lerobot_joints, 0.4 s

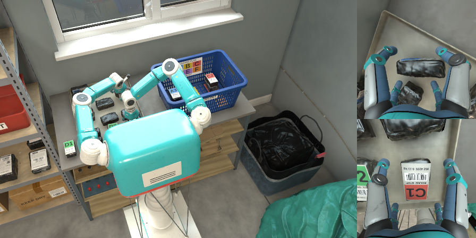R joints 114 22 -102 101 -73 60 55, 368 17 59, 0 0 -100, -79 -62 0, 126, tips 0 -73 123, 73 0 123, 0 72 123, -73 0 123. L joints 96 22 -89 60 -101 56 -43, 653 12 78, 46 -15 -87, -30 -95 0, 100, tips 0 57 123, 57 0 123, 0 -57 124, -57 0 123. Torso joints 335. Base. Camera -848 212 1447, 62 -25 -75, -37 -93 0
{"right_j1.pos": 114.0, "right_j2.pos": 22.0, "right_j3.pos": -102.0, "right_j4.pos": 100.6, "right_j5.pos": -73.2, "right_j6.pos": 60.0, "right_j7.pos": 55.3, "right_grip.pos": 100, "right_thumb_x.pos": 0.0, "right_thumb_y.pos": -72.8, "right_thumb_z.pos": 123.2, "right_index_x.pos": 72.9, "right_index_y.pos": 0.0, "right_index_z.pos": 123.0, "right_middle_x.pos": 0.0, "right_middle_y.pos": 72.4, "right_middle_z.pos": 122.9, "right_ring_x.pos": -73.1, "right_ring_y.pos": 0.0, "right_ring_z.pos": 123.4, "left_j1.pos": 96.1, "left_j2.pos": 21.9, "left_j3.pos": -88.6, "left_j4.pos": 60.0, "left_j5.pos": -100.7, "left_j6.pos": 56.0, "left_j7.pos": -43.3, "left_grip.pos": 79, "left_thumb_x.pos": 0.0, "left_thumb_y.pos": 56.9, "left_thumb_z.pos": 123.1, "left_index_x.pos": 56.8, "left_index_y.pos": 0.0, "left_index_z.pos": 123.3, "left_middle_x.pos": 0.0, "left_middle_y.pos": -56.8, "left_middle_z.pos": 123.5, "left_ring_x.pos": -57.4, "left_ring_y.pos": 0.0, "left_ring_z.pos": 123.3, "t1.pos": 334.8, "forward.pos": 0.0, "left.pos": 0.0, "turn_left.pos": 0.0}

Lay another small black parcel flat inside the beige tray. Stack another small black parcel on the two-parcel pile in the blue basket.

{"right_j1.pos": 112.3, "right_j2.pos": 20.2, "right_j3.pos": -104.1, "right_j4.pos": 100.0, "right_j5.pos": -76.1, "right_j6.pos": 57.8, "right_j7.pos": 57.8, "right_grip.pos": 100, "right_thumb_x.pos": 0.0, "right_thumb_y.pos": -73.0, "right_thumb_z.pos": 123.0, "right_index_x.pos": 73.0, "right_index_y.pos": 0.0, "right_index_z.pos": 122.9, "right_middle_x.pos": 0.0, "right_middle_y.pos": 73.2, "right_middle_z.pos": 122.5, "right_ring_x.pos": -73.4, "right_ring_y.pos": 0.0, "right_ring_z.pos": 122.9, "left_j1.pos": 94.0, "left_j2.pos": 20.7, "left_j3.pos": -89.5, "left_j4.pos": 58.8, "left_j5.pos": -101.9, "left_j6.pos": 53.8, "left_j7.pos": -43.7, "left_grip.pos": 80, "left_thumb_x.pos": 0.0, "left_thumb_y.pos": 56.2, "left_thumb_z.pos": 123.1, "left_index_x.pos": 56.3, "left_index_y.pos": 0.0, "left_index_z.pos": 123.2, "left_middle_x.pos": 0.0, "left_middle_y.pos": -56.7, "left_middle_z.pos": 123.2, "left_ring_x.pos": -57.5, "left_ring_y.pos": 0.0, "left_ring_z.pos": 123.5, "t1.pos": 334.9, "forward.pos": 0.0, "left.pos": 0.0, "turn_left.pos": 0.0}
